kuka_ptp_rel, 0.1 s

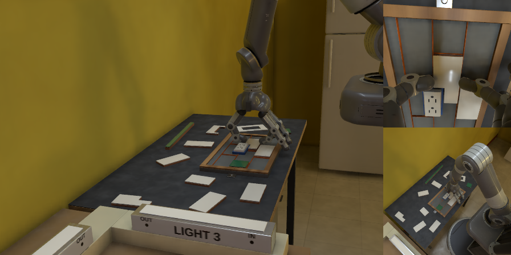R joints -19 35 -25 131 33 26 128, 447 -31 24, -1 0 -100, -100 -10 1, 39, tips 0 -33 158, 30 111 167, 0 30 160, -30 111 168. Torso joints 820. Base. Camera 50 1175 462, 44 -85 -29, -89 -45 -5

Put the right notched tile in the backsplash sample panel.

PTP_REL {A1 -0.02, A2 0.03, A3 0.08, A4 0.06, A5 0.13, A6 -0.13, A7 0.02}
GRIP(24.3)
SET_middle({middle_x 0.0, middle_y 2.1, middle_z 1.1})
